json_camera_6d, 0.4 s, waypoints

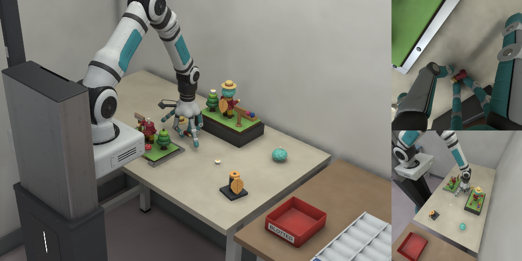R -34 7 2249, -2 86 51, 81 -29 51, 29, tips 0 -22 147, 112 -37 130, 13 19 147, -13 18 147, -113 -36 129. Base. Camera 1176, 2 -86 -51
{"arm": {"position": [-0.034, 0.007, 2.249], "rotation": [-0.586, -0.425, 0.690, 0.810, -0.288, 0.510], "gripper": 0.029, "thumb": [0.000, -0.022, 0.147], "index": [0.112, -0.037, 0.130], "middle": [0.013, 0.019, 0.147], "ring": [-0.013, 0.018, 0.147], "little": [-0.113, -0.036, 0.129]}, "base": [0.000, 0.000, 0.000]}

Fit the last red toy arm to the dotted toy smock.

{"arm": {"position": [-0.027, 0.012, 2.244], "rotation": [-0.607, -0.417, 0.677, 0.795, -0.299, 0.528], "gripper": 0.009, "thumb": [0.000, -0.012, 0.146], "index": [0.112, -0.036, 0.130], "middle": [0.007, 0.011, 0.146], "ring": [-0.007, 0.011, 0.146], "little": [-0.113, -0.036, 0.129]}, "base": [0.000, 0.000, 0.000]}
